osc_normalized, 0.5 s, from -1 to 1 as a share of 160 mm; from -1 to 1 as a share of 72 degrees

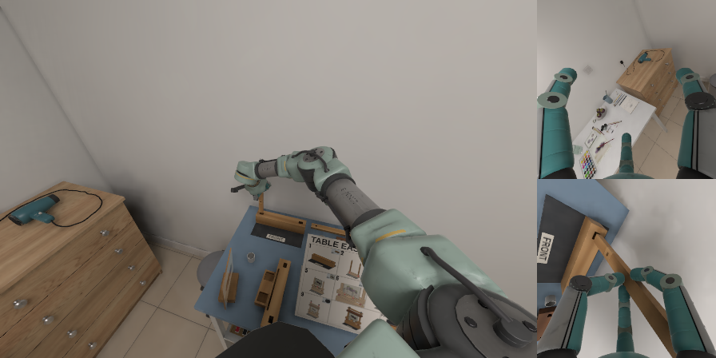R 711 -382 220, 41 -43 -80, 55 -58 59, 14, tips 0 -12 143, 16 5 145, -15 4 145. L 215 593 664, 95 9 -30, 8 -100 -4, 142, tips 0 82 147, 71 -41 147, -71 -41 147. Base. Head -32 36. Camera 101 -45 800, 68 -42 -60, -53 -85 0

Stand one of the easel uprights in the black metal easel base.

[-0.001, 0.000, -0.011, 0.000, 0.000, 0.000, 1.00, 0.000, 0.000, 0.000, 0.000, 0.000, 0.000, 0.000, 0.000, 0.000, -0.003, 0.001, 0.000, 0.000, 0.000, 0.000, -1.00, 0.000, 0.000, 0.000, 0.000, 0.000, 0.000, 0.000, 0.000, 0.000, 0.000, 0.000, 0.000, 0.000, 0.000]
